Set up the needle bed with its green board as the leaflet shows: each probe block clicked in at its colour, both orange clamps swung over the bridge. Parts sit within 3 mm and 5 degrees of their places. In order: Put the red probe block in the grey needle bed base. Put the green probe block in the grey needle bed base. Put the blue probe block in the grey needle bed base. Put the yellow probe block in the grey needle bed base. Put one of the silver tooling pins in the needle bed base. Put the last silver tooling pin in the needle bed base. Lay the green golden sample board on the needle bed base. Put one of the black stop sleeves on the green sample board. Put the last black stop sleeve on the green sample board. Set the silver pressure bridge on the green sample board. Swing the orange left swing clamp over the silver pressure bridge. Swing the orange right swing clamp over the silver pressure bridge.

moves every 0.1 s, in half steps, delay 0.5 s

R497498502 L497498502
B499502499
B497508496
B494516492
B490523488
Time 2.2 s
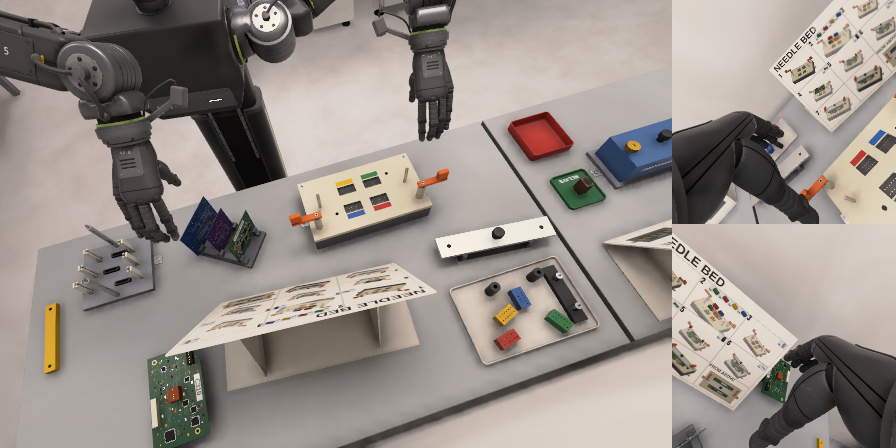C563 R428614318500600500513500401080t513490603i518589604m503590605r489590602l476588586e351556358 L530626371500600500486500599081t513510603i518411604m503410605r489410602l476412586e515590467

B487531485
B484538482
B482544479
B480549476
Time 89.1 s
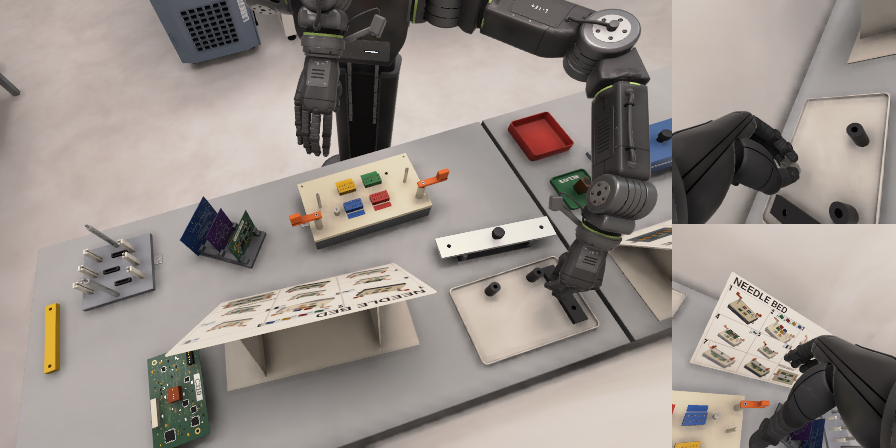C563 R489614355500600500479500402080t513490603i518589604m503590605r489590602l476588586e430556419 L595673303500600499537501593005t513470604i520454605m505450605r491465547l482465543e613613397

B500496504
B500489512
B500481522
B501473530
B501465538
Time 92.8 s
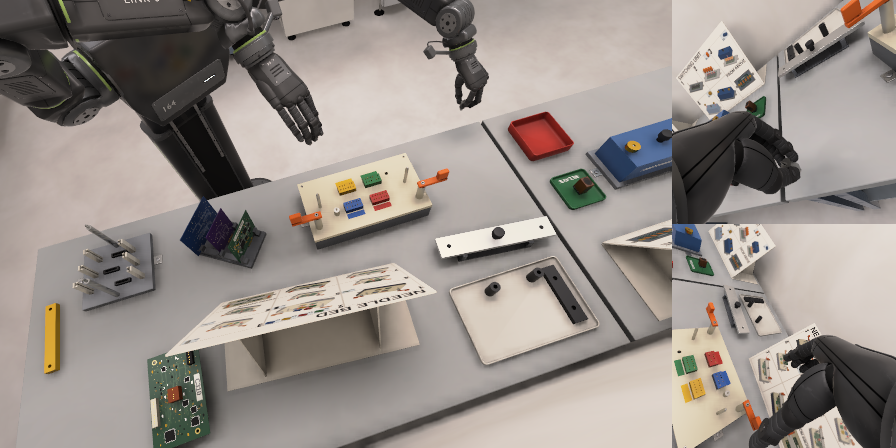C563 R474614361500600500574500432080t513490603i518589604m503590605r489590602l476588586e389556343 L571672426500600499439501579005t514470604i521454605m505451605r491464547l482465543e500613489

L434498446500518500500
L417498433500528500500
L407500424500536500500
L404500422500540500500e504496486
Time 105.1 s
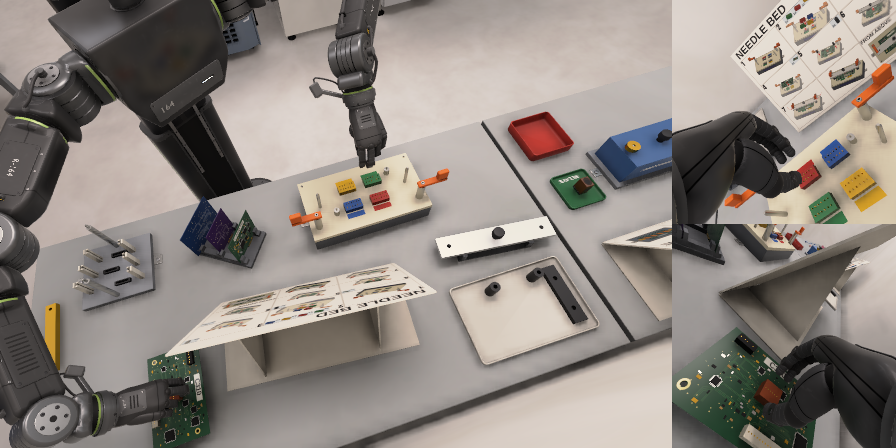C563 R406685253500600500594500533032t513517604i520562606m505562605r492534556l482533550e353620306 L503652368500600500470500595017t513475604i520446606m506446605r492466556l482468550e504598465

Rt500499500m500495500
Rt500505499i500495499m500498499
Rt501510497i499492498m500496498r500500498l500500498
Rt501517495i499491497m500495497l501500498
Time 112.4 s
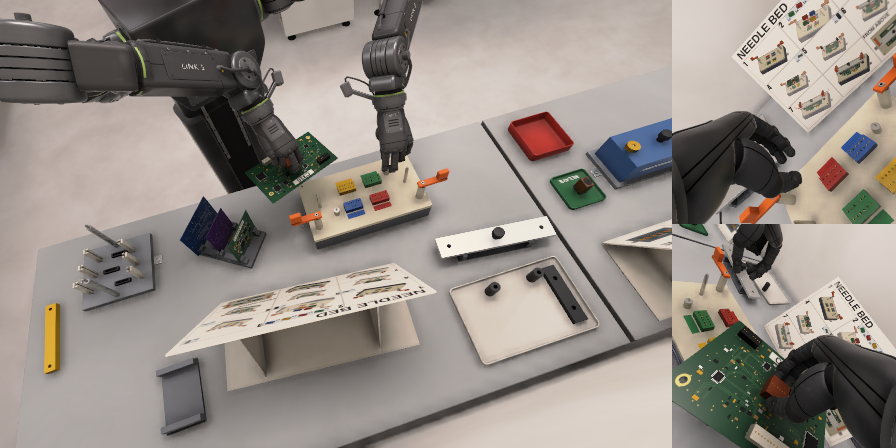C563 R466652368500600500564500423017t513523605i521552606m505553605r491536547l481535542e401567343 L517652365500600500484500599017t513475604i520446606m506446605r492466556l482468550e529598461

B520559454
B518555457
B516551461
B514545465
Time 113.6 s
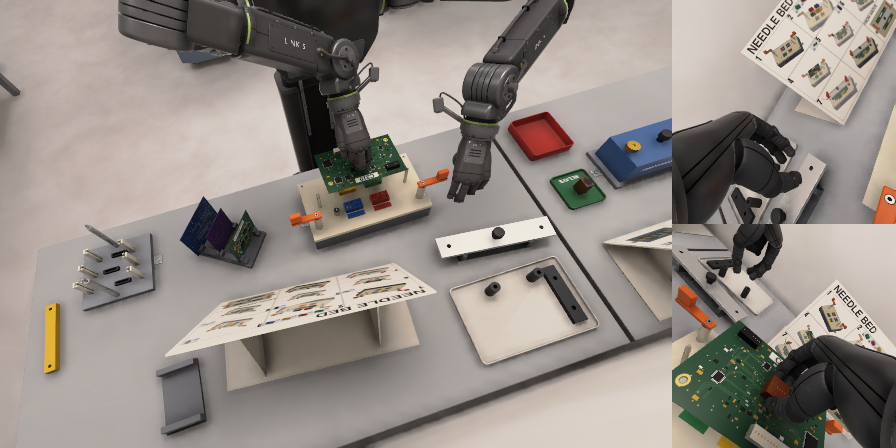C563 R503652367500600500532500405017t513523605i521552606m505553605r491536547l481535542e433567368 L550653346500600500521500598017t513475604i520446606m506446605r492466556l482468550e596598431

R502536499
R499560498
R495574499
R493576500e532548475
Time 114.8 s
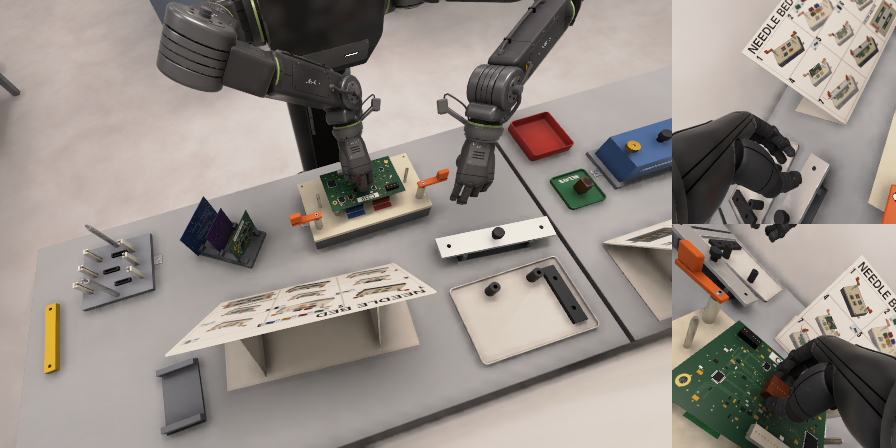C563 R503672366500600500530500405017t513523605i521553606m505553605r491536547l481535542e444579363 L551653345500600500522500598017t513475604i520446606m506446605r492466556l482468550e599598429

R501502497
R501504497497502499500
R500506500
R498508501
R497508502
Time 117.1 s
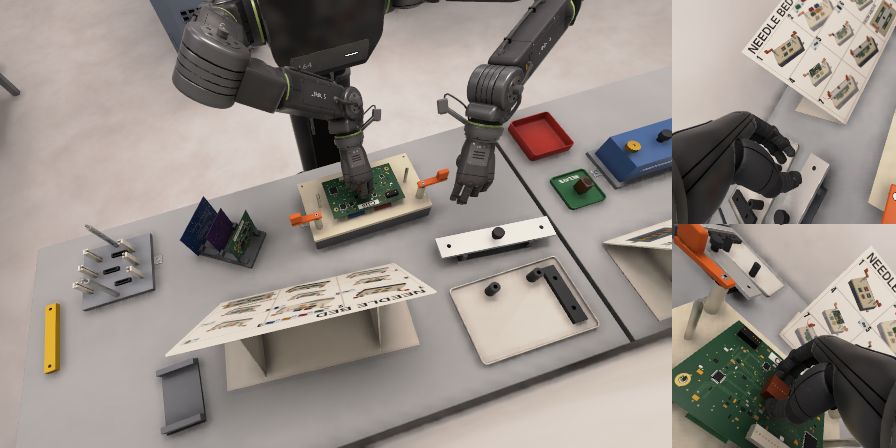C563 R504678366500600499529499404021t513521605i521555606m506555606r491536547l481535542e447585361 L551653345500600500522500598017t513475604i520446606m506446605r492466556l482468550e599598429

Rt500501500r500500503l501498503
Rr500500502l501499502
Rl501499502
Rr500500502
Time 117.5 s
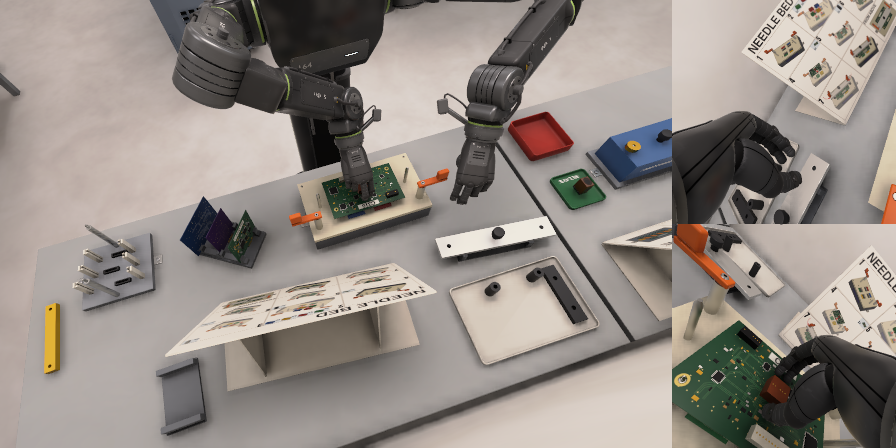C563 R504678366500600499529499404035t513515605i520563606m506563605r491535549l481534545e447585361 L551653345500600500522500598017t513475604i520446606m506446605r492466556l482468550e599598429

Rl500500501
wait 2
R493474500l500501501e489478509 L508510482500498500500t500505500i500495499m500495500
R484452493e469460514 L523522459500496500500t500511500i500489499m500489500
R455442475e429452513 L537538432500492500500t500513500i500487500m500487500
R425448455e393458511 L547548415499488498500
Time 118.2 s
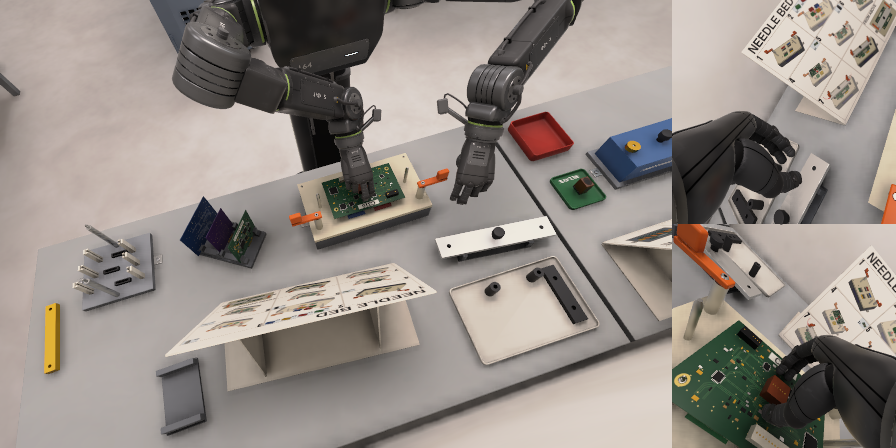C563 R504678366500600499529499404036t513515605i520564605m506564605r491534555l482532549e447585361 L551653345500600500522500598017t513475604i520446606m506446605r492466556l482468550e599598429

R402456443e356480507 L554554402499486498500
R392462438e333516507 L556554398499486498500
R390466439e318546513 L557554400497484499500
R392468438501500502500e319568527 L557556402497484499500
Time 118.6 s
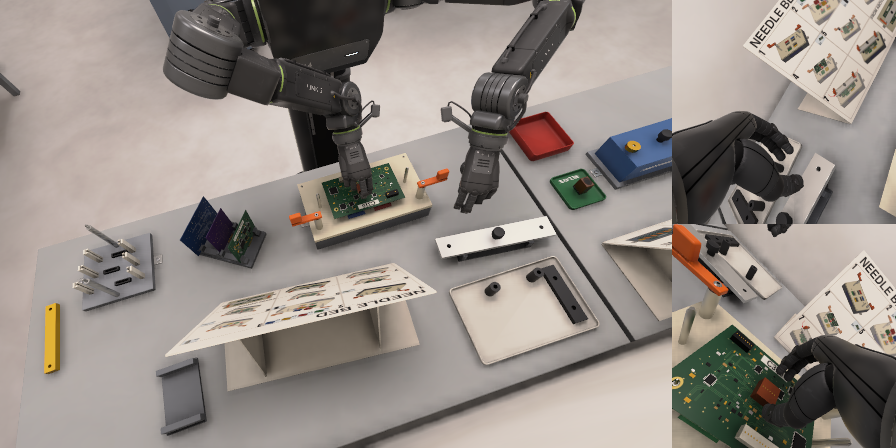C563 R502673365500600498529498404036t513515605i520564605m506564605r491534555l482533550e445581362 L553655341500600500520500598030t513481605i520440605m506439605r492466556l482468550e599598427

R392468438e329576544 L552556414496486498500
R392468438e344582558 L542556429496490498500
R392466438500500500500e363576571 L528550456
R393466440e390568573 L514544480
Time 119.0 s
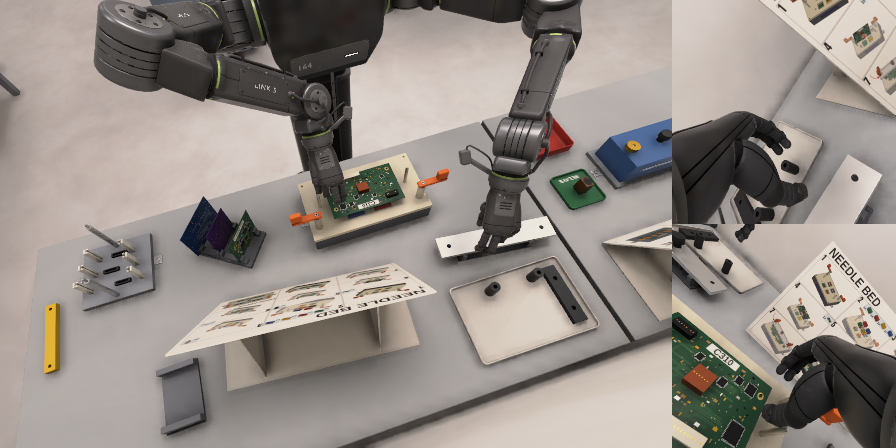C563 R485665355501600499530499404036t513515605i520564605m506564605r491534555l482533550e421577363 L563665323500600501512499599044t513489604i520433606m506432605r492466556l482468550e593604416

R403468445500498500500e418556566 L504528495
R416472452
R437480463
R454486473
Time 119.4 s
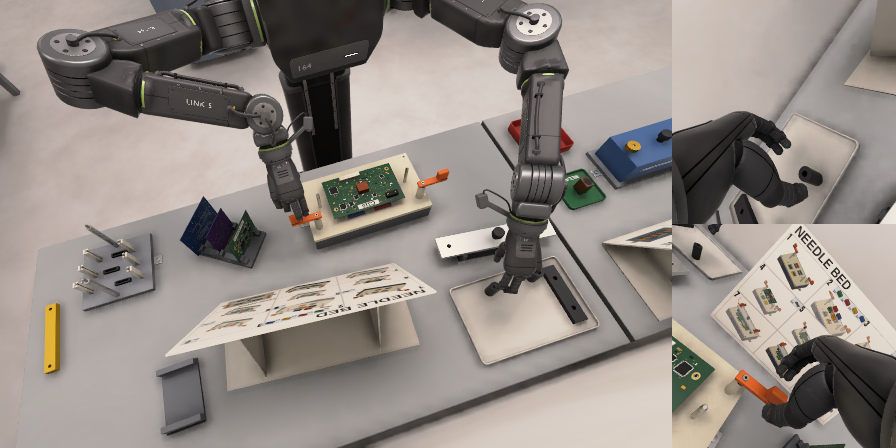C563 R466659343500600500530499405036t513515605i520564605m506564605r491534555l482533550e389590370 L572675308500600501505499600044t513489604i520433606m506432605r492466556l482468550e583613405

R476490486
hold
hold
hold
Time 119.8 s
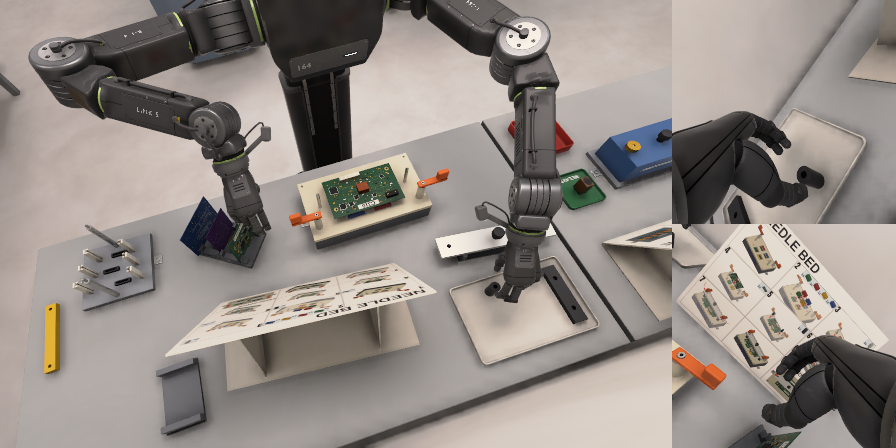C563 R449654333501600500531500405036t513515605i520564605m506564605r491534555l482533550e372601383 L573680306500600500504500600044t513489604i520433606m506432605r492466556l482468550e580618402

hold
hold
R502500503
hold
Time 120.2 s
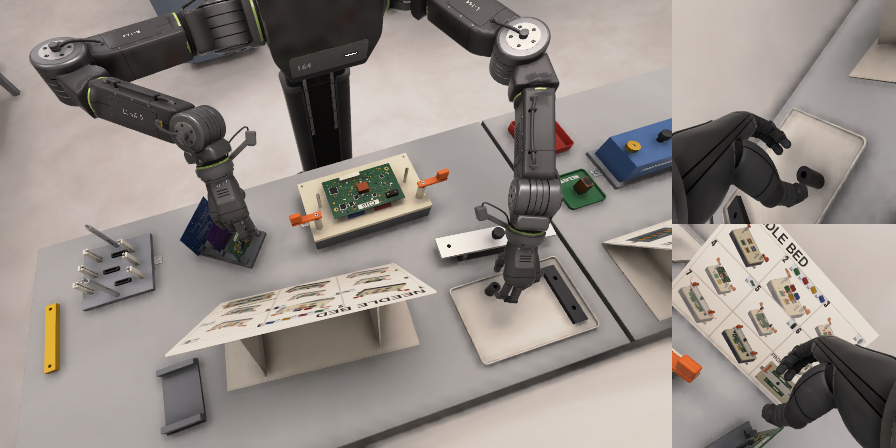C563 R445652330501600500531500405036t513515605i520564605m506564605r491534555l482533550e369603387 L573680306500600500504500600044t513489604i520433606m506432605r492466556l482468550e580618402

hold
R502498503
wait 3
L502516503t500494500i500505500m500505500
L505534504
L505546504t500494500i500505500m500505500
L503548505t500495500i500506500m500505500
L500538504i500506500m500505500
L500528504t500496500i500506500m500505500
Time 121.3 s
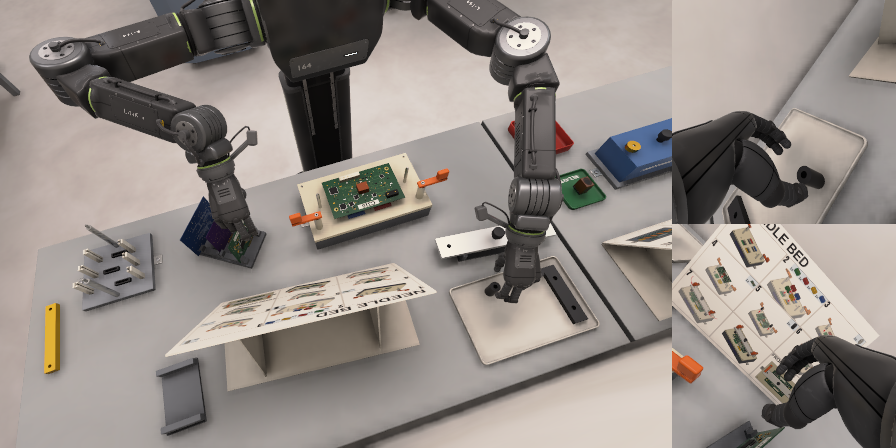C563 R445652330501600500531500405036t513515605i520564605m506564605r491534555l482533550e369603387 L573680306500600500504500600044t513489604i520433606m506432605r492466556l482468550e580618402

Lt500496500i500506500m500505500
L500506504500498500500t500496500i500506500m500505500
Lt499496500i500506500m500505500
Lt499496500i500507500m500505500
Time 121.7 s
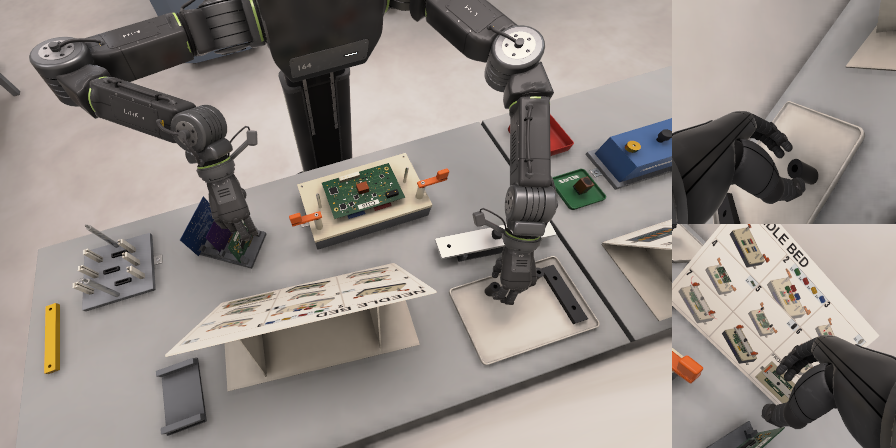C563 R445652330501600500531500405036t513515605i520564605m506564605r491534555l482533550e369603387 L574687306500600500504500600032t513482605i520439606m506438605r492466556l482468550e578622401

Lt499500500i500502499m500505500
Lt501496499i500503499m500501500
Lt502490497i499504498m499502498r500500498l500499499
Lt502484495i499506498m499504497l500500498
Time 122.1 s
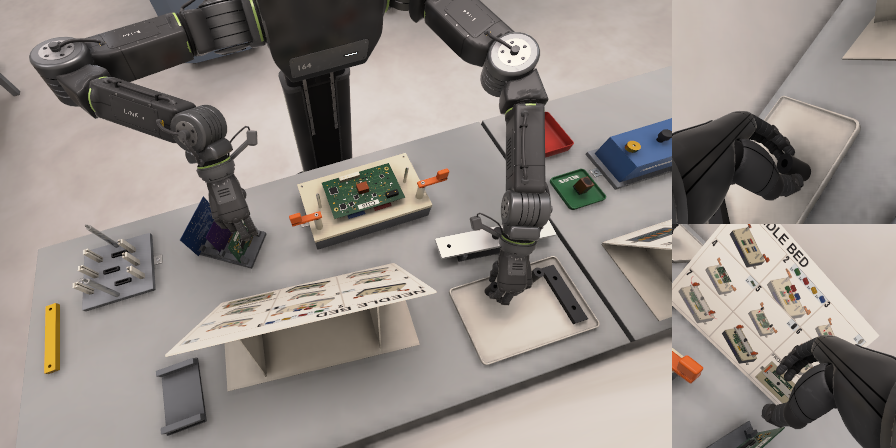C563 R445652330501600500531499405036t513515605i520564605m506564605r491534555l482533550e369603387 L574691306500600500504500600020t513478605i520446606m506444605r492466556l482468550e577624401

Li499507497m499505497r500500497l501500498
L499496503i498508497m500506498l501500498
L499486503i498509497r500500498l501499498
L498476504r500500498
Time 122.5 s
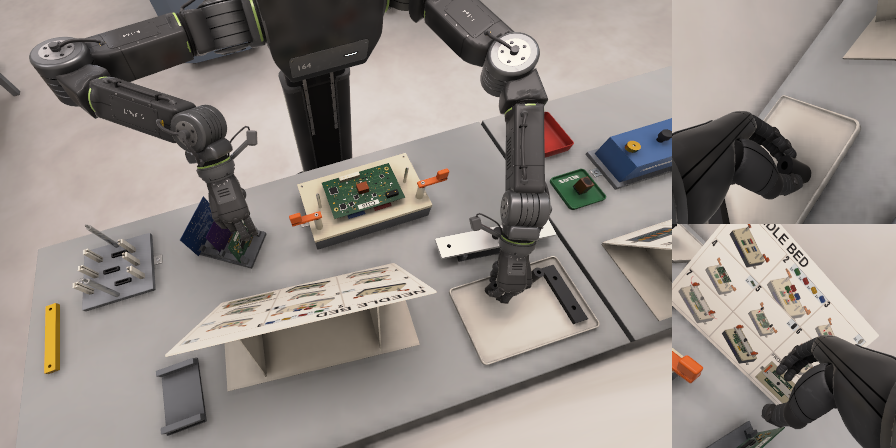C563 R445652330501600500531499405036t513515605i520564605m506564605r491534555l482533550e369603387 L574691306500600500503500600017t512478605i520449606m506448606r492466556l482468550e577624401

L492460509r500500498l500500498
L478450518500502500500
L450448529500504500500r500500498l500500498
L424458544500508500500e525448515
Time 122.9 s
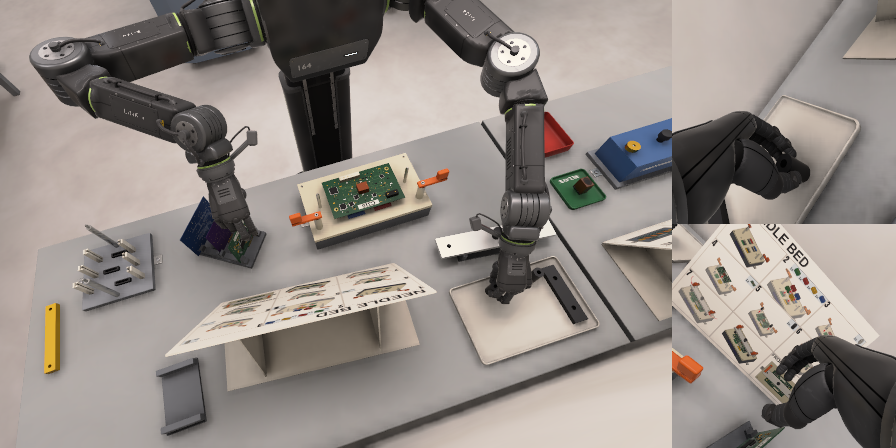C563 R445652330501600500531500405036t513515605i520564605m506564605r491534555l482533550e369603387 L574691306500600500503500600015t513475604i520449605m505447605r492466553l483467547e577624401

L404464554501516502500e521452516
L396468560501522502500r500499498l500499499e517456518
L392470561501526502500
L390472562501526502500
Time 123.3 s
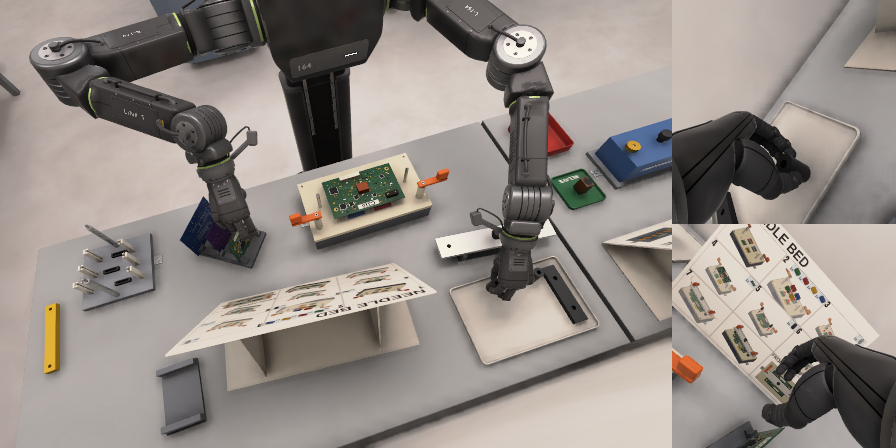C563 R445652330501600500531500405036t513515605i520564605m506564605r491534555l482533550e369603387 L572685307500600500504500600015t513475604i520449605m505447605r492466551l482467545e580620402

L390470562503526501500
L390470562503526501500
L390470562501526502500
L390470562501528502500e483476487
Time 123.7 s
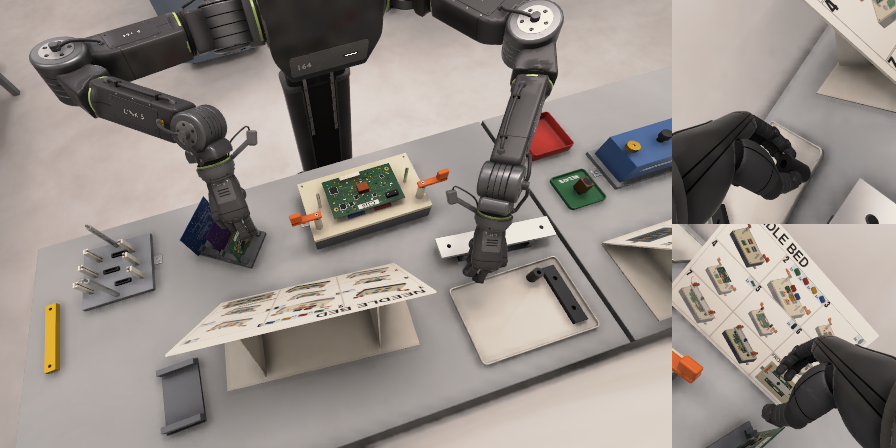C563 R445652330501600500531500405036t513515605i520564605m506564605r491534555l482533550e369603387 L557678315501600499512501599015t513475604i520449605m505447605r492466549l482466544e584611406

L390470562501528502500
L390472562503528501500
L390472562501526502500
L390472562501526502500
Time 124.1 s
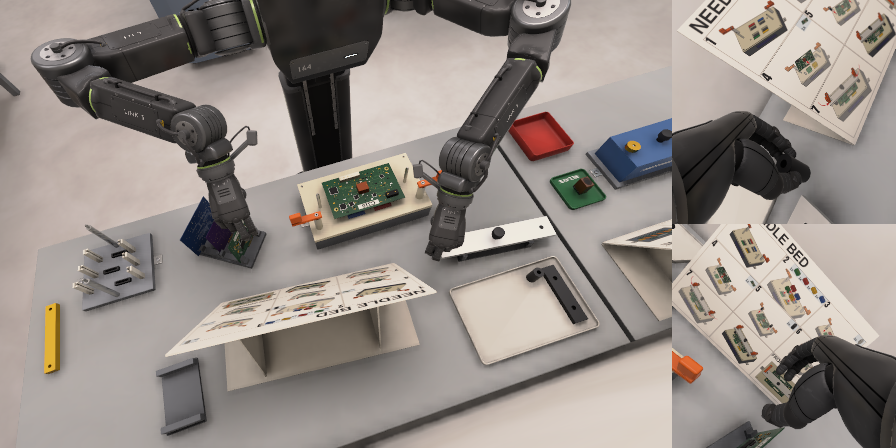C563 R445652330501600500531500405036t513515605i520564605m506564605r491534555l482533550e369604387 L537673326501600500527500596015t513475604i520449605m505447605r492466548l482466543e585606407

L392470561500526500500e459478473
L392470561500526500500e453476472
L394470560500526500500e448476470
L396472560501524502500
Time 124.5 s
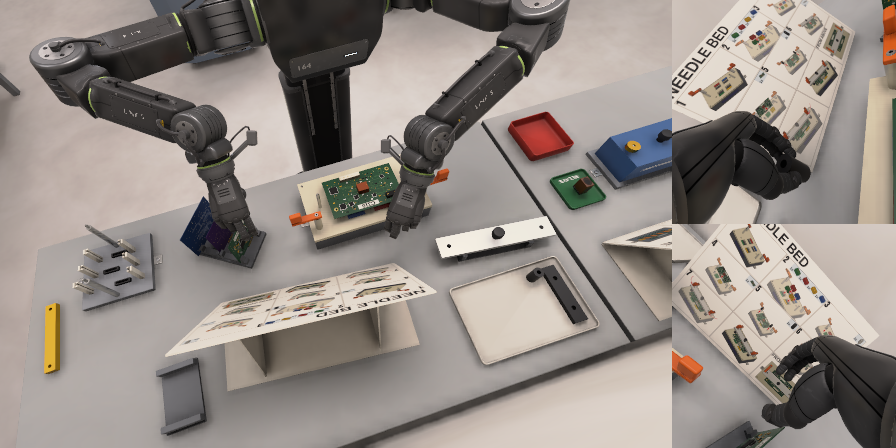C563 R445652330501600500531500405036t513515605i520564605m506564605r491534555l482533550e369603386 L518668336500600500543500590015t513475604i520449605m505447605r492466548l482466543e582602405

L405476555501518502500
L419486547501512502500
L447504533
L473520518
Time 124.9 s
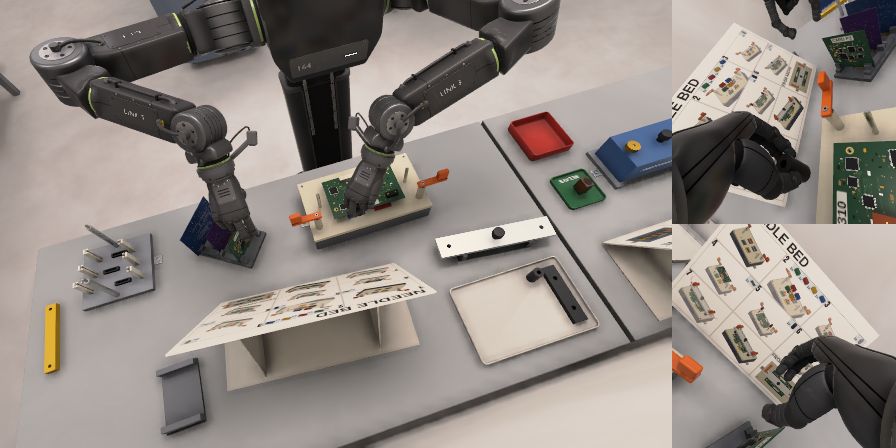C563 R445652330501600500531500405036t513515605i520564605m506564605r491534555l482533550e369603386 L498663347500600499557500582015t513475604i520449605m505447605r492466548l482466543e575598400

L495520507
hold
L502502503
hold
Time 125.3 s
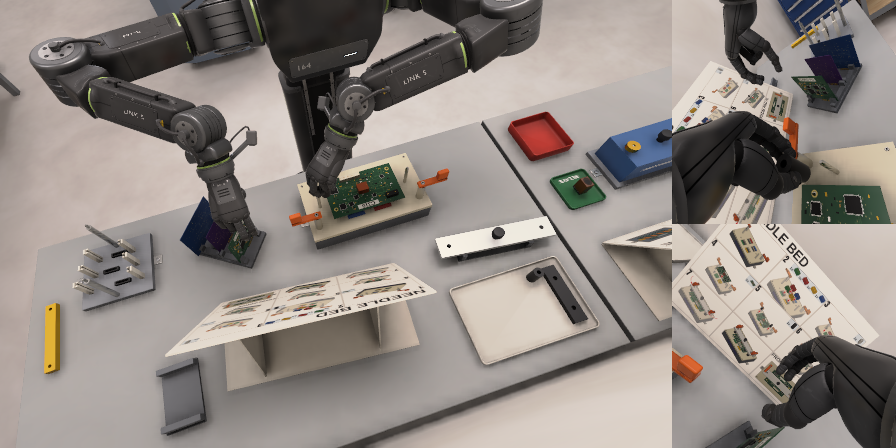C563 R445652330501600500531500405036t513515605i520564605m506564605r491534555l482533550e369603386 L480658356500600500566500575015t513475604i520449605m505447605r492466548l482466543e566596395

hold
L501500502
L500500500499500503500
L501502502
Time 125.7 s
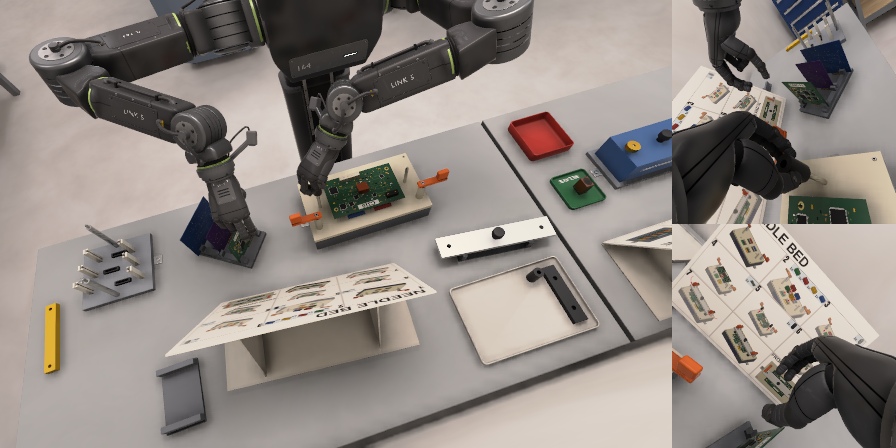C563 R445652330501600500531500405036t513515605i520564605m506564605r491534555l482533550e369603386 L477661358500600500567500574015t513475604i520449605m505447605r492466548l482466543e563598394

L501502502
L501504502
L501506502
L502510503
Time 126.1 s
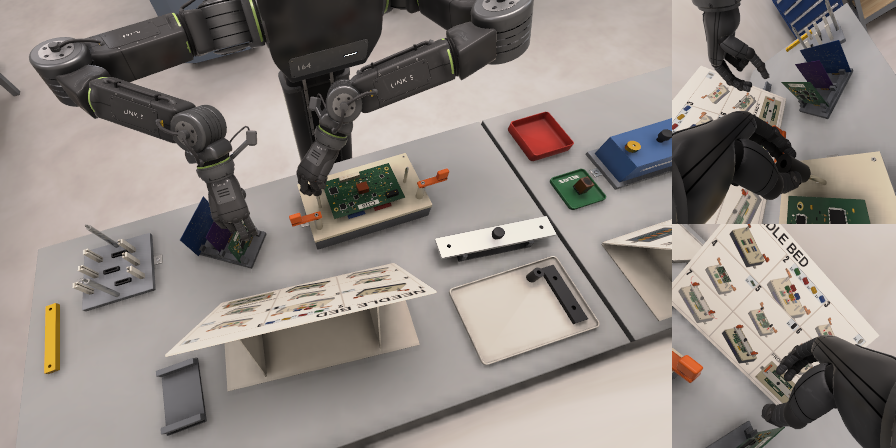C563 R445652330501600500531499405036t513515605i520564605m506564605r491534555l482533550e369603386 L477661358500600500567500574015t513475604i520449605m505447605r492466548l482466543e563598394

L502514503
hold
L499506503
hold
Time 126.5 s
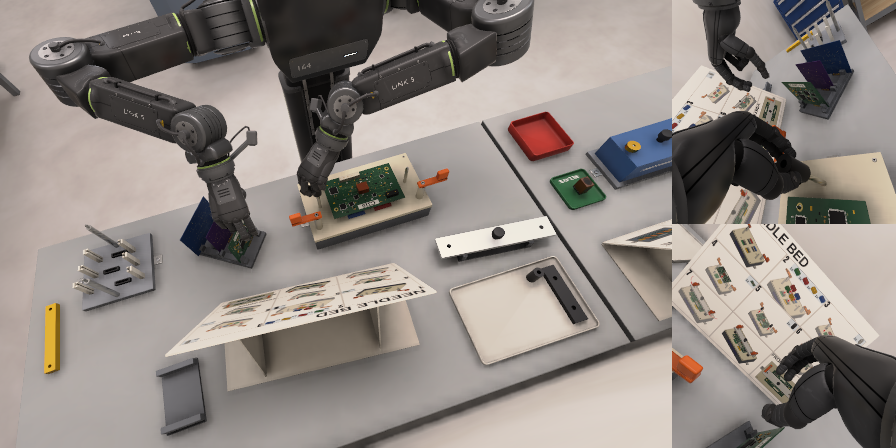C563 R445652330501600500531500405036t513515605i520564605m506564605r491534555l482533550e369603386 L477662358499600500567501574015t513475604i520449605m505447605r492466548l482466543e564599394

hold
L502498503
L502500503
L502514503
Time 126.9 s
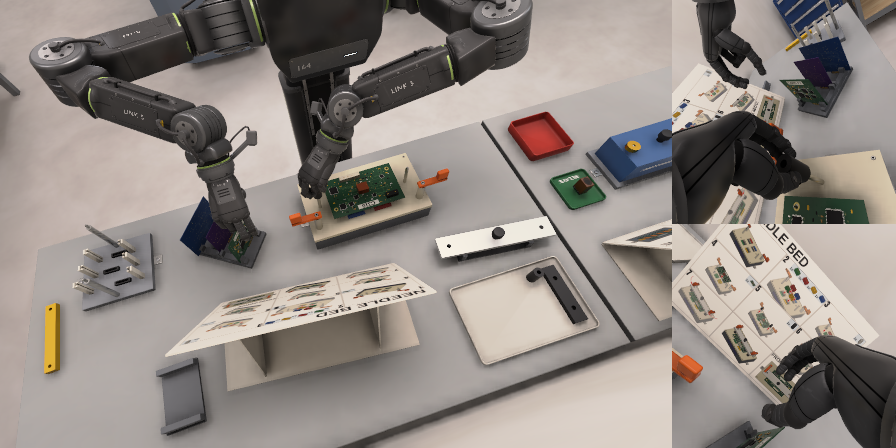C563 R445652330501600500531500405036t513515605i520564605m506564605r491534555l482533550e369603386 L477664358499600500567501574015t513475604i520449605m505447605r492466548l482466543e564600393

L501530502e495514496
L501542502
L501544502
L502544503
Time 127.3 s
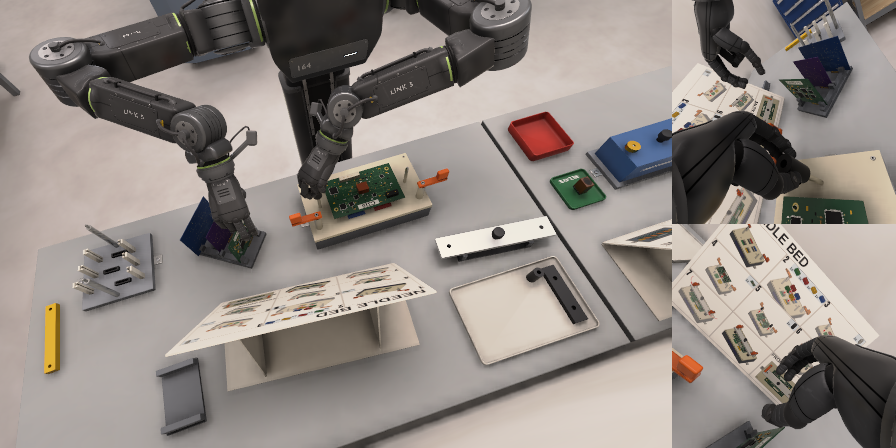C563 R445652330501600500531499405036t513515605i520564605m506564605r491534555l482533550e369603386 L476665358499600500567501574015t513475604i520449605m505448605r492466548l482466543e563601393

L502540503
L501532502
L501522502
L502512503
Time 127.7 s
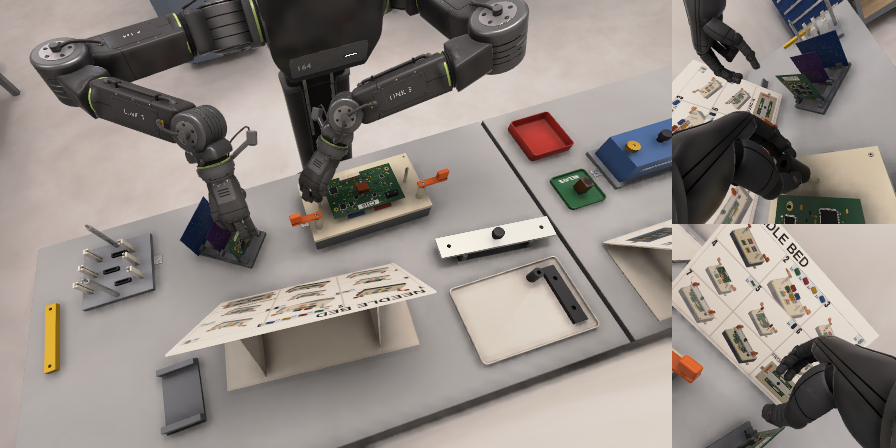C563 R445652330501600500531499405036t513515605i520564605m506564605r491534555l482533550e369603386 L476668358499600500567501574015t513476604i520449605m505448605r492466548l482466543e563603393

hold
hold
hold
Lt500493499i499504499m500503499
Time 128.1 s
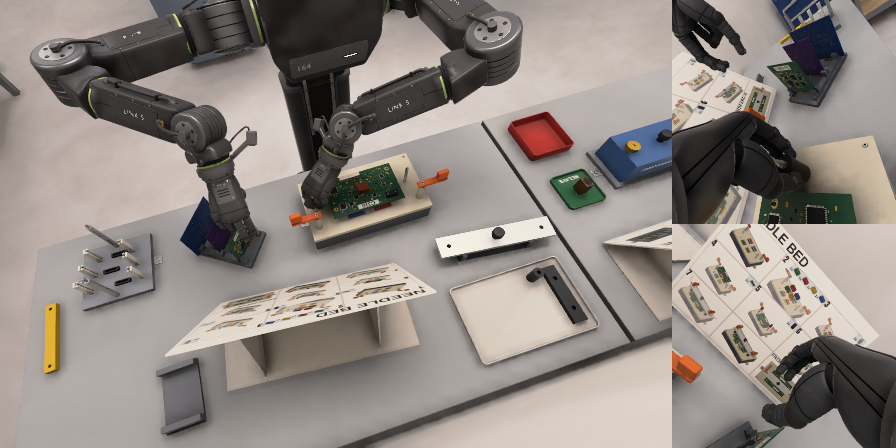C563 R445652330501600500531499405036t513515605i520564605m506564605r491534555l482533550e369603386 L476677358499600500567501574015t513476604i520450605m505448605r492466548l482466543e563608392

Lt500501500i500501500m500501500
Li500499500m500499500
Lt500501500i500498500m500498500
Lt500501500i500497500m500497500
Lt500502500i500497500m500497500
Lt500507500i500491500m500493500r500500502l500501502
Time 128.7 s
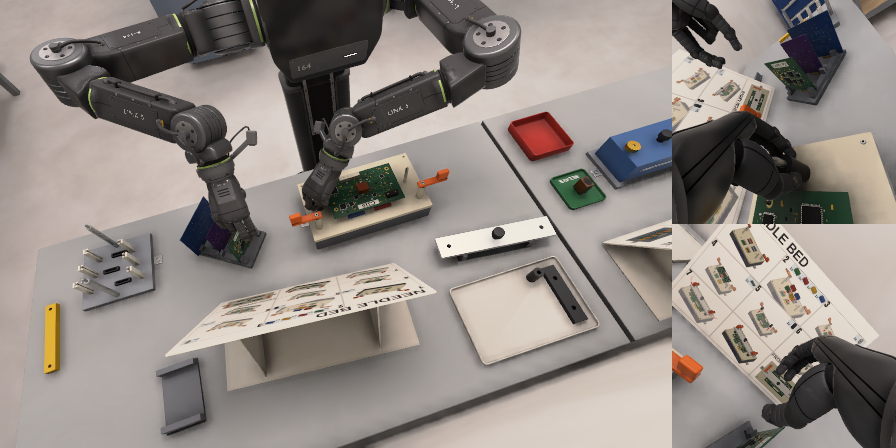C563 R445652330501600500531499405036t513515605i520564605m506564605r491534555l482533550e369603386 L477678358499600500567501574017t512477604i520449606m505448605r492466548l482466543e563610392

Lt500505500r500501505l500501504
Lt500503500m500495500l500501504
hold
Lr500500502
Lr500500502l500500501
Ll500500501
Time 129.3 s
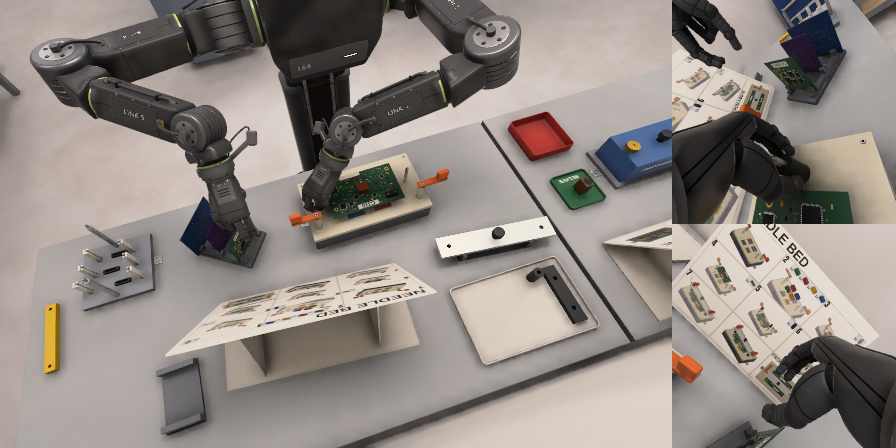C563 R445652330501600500531500405036t513515605i520564605m506564605r491534555l482533550e369603386 L477678358499600500567501574027t512482604i520443606m505442605r492466549l482466544e563610392

Ll500500501
Lr500500501l500500501
Ll500500501
Ll501500502
Ll501500501
L501486502t500505500i500495500m500494500
L504462502t500506500i500494500
L522440494
L554432485500496500500e541446527
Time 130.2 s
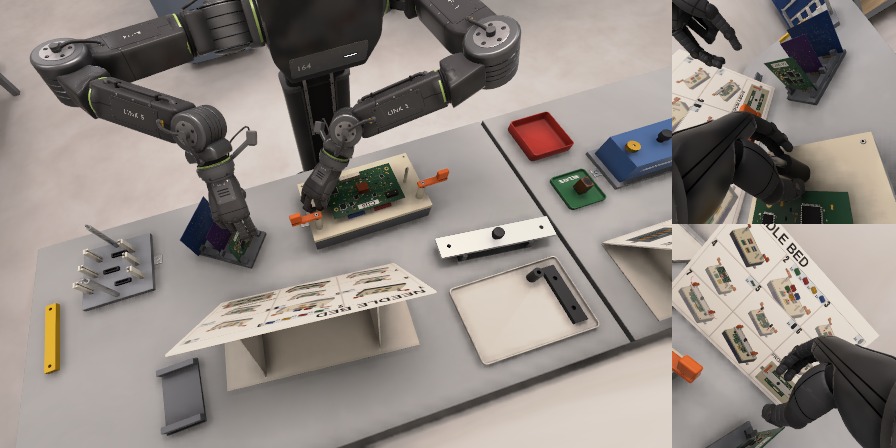C563 R445652330501600500531500405036t513515605i520564605m506564605r491534555l482533550e369603386 L477678358499600500567501574032t512483604i520439606m505439605r492467555l482467549e563610392

L586444473501492502500e560452539
L609466464500486500500
L619486458502482499500
L624496458502480499500
L622498459502478499500
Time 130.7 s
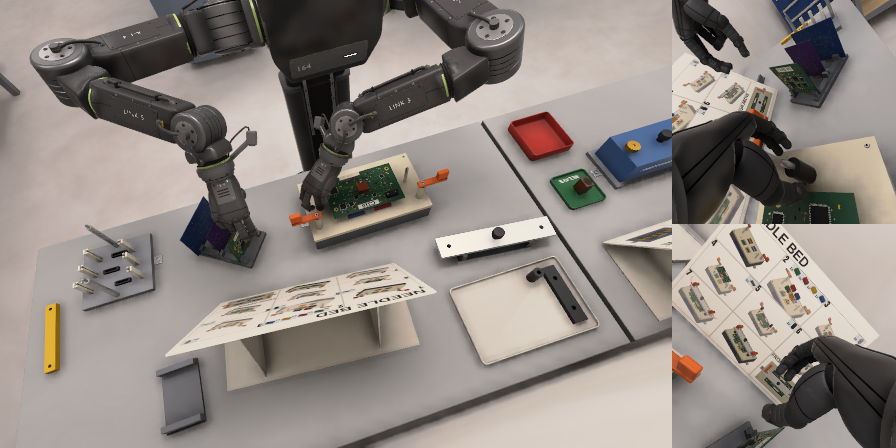C563 R445652330501600500531500405036t513515605i520564605m506564605r491534555l482533550e369603386 L478673357499600500567501574042t512488604i520433606m505433605r492467555l482467550e564606393

L622498459499478498500e551502544
L624498458499478498500e547498545
L625498460499478498500e539502540
L624498458499478498500e536506537
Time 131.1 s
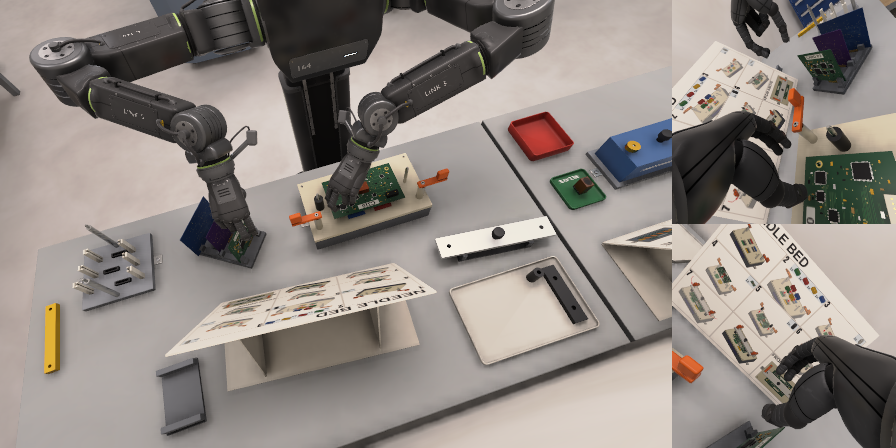C563 R445652330501600500531500405036t513515605i520564605m506564605r491534555l482533550e369603386 L495666351498600500561501579044t512489604i520433606m505433605r492467555l482467550e575600400

L624498458499478498500e527506531
L624500458499478498500
L624498458499478498500
L622498459499480498500
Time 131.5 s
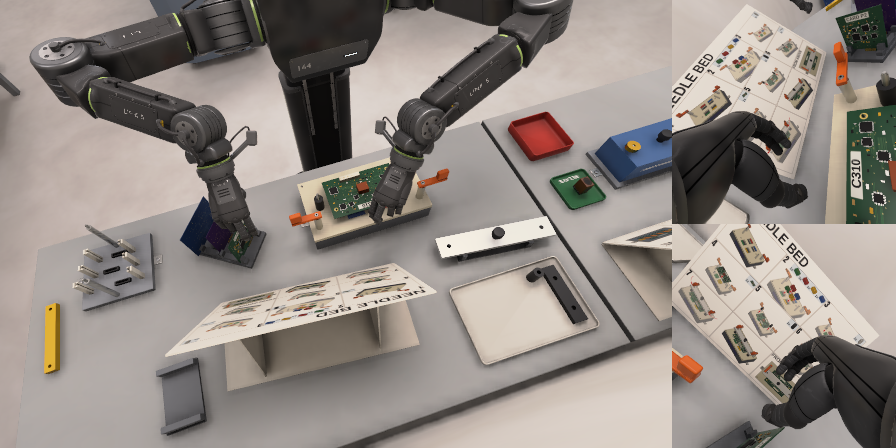C563 R445652330501600500531499405036t513515605i520564605m506564605r491534555l482533550e369603387 L517666343499600500550501586044t512489604i520433606m505433605r492467555l482467550e586600409

L622498459499480498500
L622498459499478498500e506512506
L622498459499478498500
L622498459499478498500
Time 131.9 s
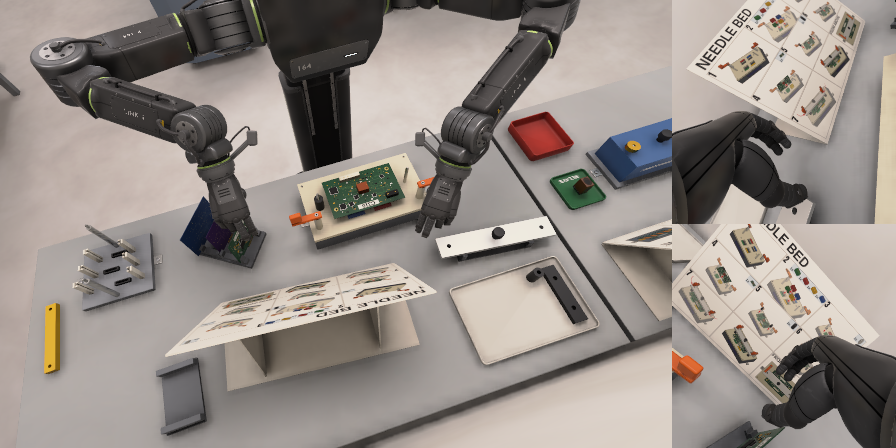C563 R445652330501600500531499405036t513515605i520564605m506564605r491534555l482533550e369604387 L536666336499600500540500592044t512489604i520433606m505433605r492467555l482467550e591601415

L622498459499478498500
L619504458499478498500
L615516459499480498500
L596536467499484498500
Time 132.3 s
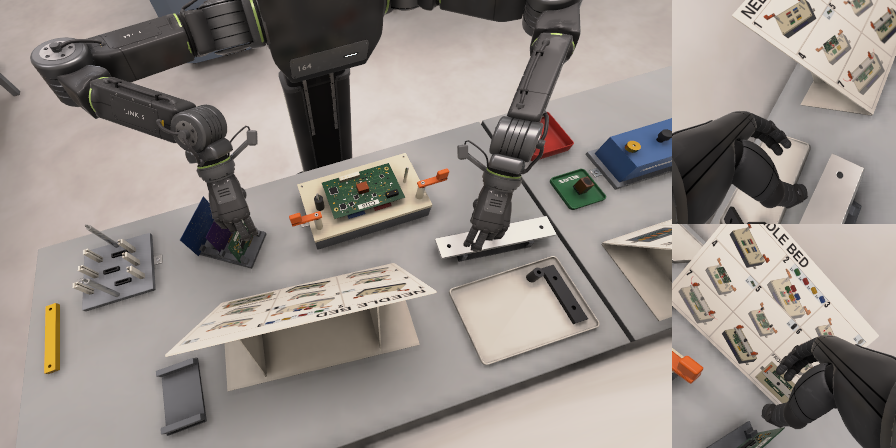C563 R445652330501600500531499405036t513515605i520564605m506564605r491534555l482533550e369604387 L561666327499600500526500597044t512489604i520433606m505433605r492467555l482467550e594604418

L569560476499488498500
L540568486
L518560494
L504542500
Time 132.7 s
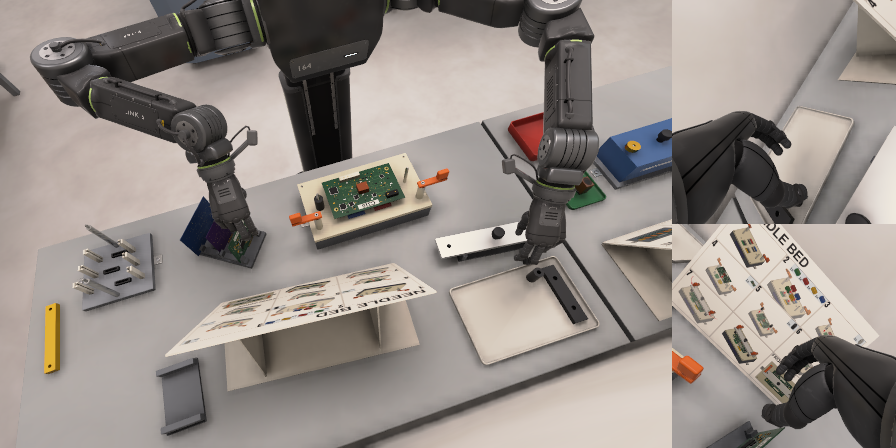C563 R445652330501600500531499405036t513515605i520564605m506564605r491534555l482533550e369603387 L584666320500600500513500599044t512489604i520433606m505433605r492467555l482467550e593608416

hold
hold
hold
hold
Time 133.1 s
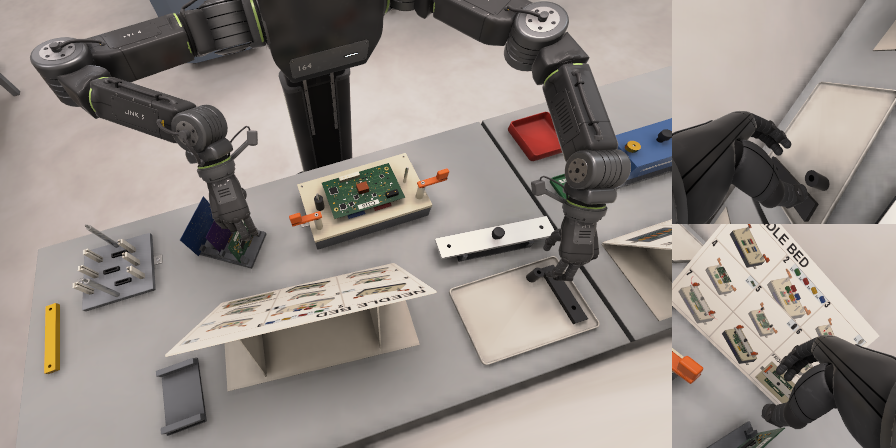C563 R445652330501600500531499405036t513515605i520564605m506564605r491534555l482533550e369603387 L598674314499600500505500600044t512489604i520433606m505433605r492467555l482467550e588617410

hold
L498498504
hold
L498498504
